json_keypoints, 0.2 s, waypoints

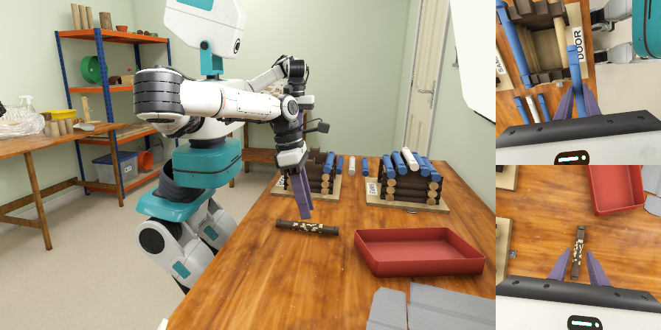R 418 -271 60, 26 0 -97, -3 -100 0, 40. L 322 167 140, 0 1 -100, -100 3 0, 23. Base. Camera 489 -1011 404, -28 92 -29, 96 28 -2
{"right": {"points": [387.5, -270.4, 175.6, 419.1, -240.7, 59.7, 417.4, -300.9, 59.5]}, "left": {"points": [321.8, 166.4, 259.6, 300.1, 168.2, 139.6, 343.0, 166.8, 139.5]}, "base": [0.0, 0.0, 0.000]}

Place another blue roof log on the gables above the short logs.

{"right": {"points": [387.4, -270.4, 175.6, 418.9, -240.6, 59.7, 417.1, -300.8, 59.4]}, "left": {"points": [331.1, 115.9, 263.2, 312.8, 116.2, 143.1, 349.8, 115.0, 143.2]}}
